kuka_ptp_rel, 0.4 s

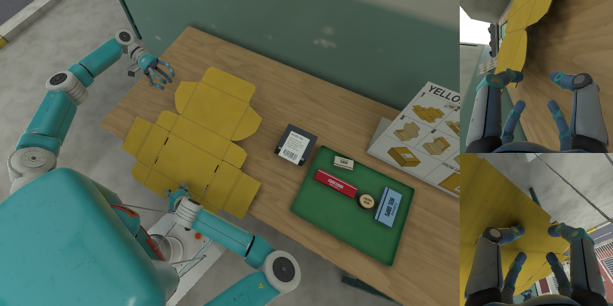R joints 68 34 -77 131 56 -59 3, 268 34 803, -1 58 -81, -31 77 55, 50, tips 0 -32 123, 31 0 123, 0 31 123, -31 0 123. L joints 57 65 -48 46 143 -89 -39, 553 407 896, 12 -88 -46, -85 15 -50, 56, tips 0 35 123, 34 0 123, 0 -34 123, -34 0 123. Torso joints 351. Base. Camera 312 -251 1632, 25 29 -92, 71 -70 -4

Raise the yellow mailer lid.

R: GRIP(50.7)
L: PTP_REL {A1 1.42, A2 -4.61, A3 0.06, A4 -8.66, A5 2.67, A6 -3.64, A7 11.89}
L: GRIP(56.3)
